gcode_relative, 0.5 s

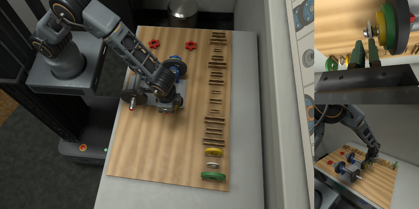R 509 -160 140, 9 0 -100, 3 100 0, 12. Base. Camera 575 -585 1006, -12 45 -89, 99 12 -7

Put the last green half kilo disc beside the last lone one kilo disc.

G91 G1 X59.3 Y-109.4 Z-1.1 A-0.4 B-10.6 C0.1 S35.6
